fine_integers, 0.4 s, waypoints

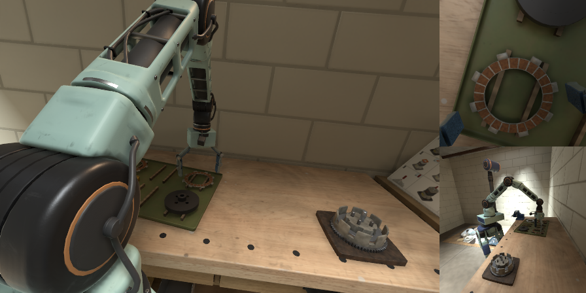R 537 274 922, -1 -1 -100, -84 54 0, 138. Base. Camera -5 -192 1320, 76 53 -36, 60 -80 8
53685,27419,92161,14979,-27491,33,13799,0,0,0

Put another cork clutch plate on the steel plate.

53646,27491,91049,15019,-27538,-20,13800,8,3,-1
